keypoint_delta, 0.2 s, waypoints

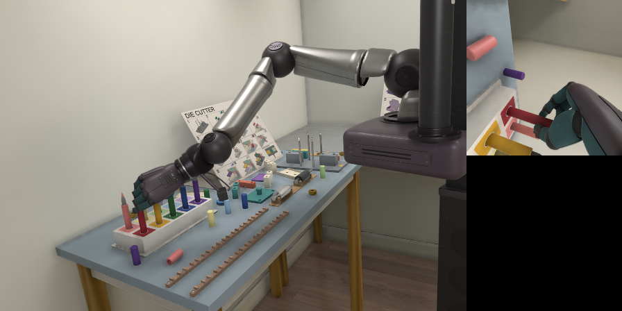R -265 309 811, -74 53 41, -49 -1 -87, 4, tips 16 33 124, 16 60 125, 7 45 63, -11 43 56, -22 42 51. Base. Camera 420, -3 25 97, 99 11 0

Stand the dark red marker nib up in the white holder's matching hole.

R500507500498500497502500505t501511497i501490497m500499501r500500500l500500500
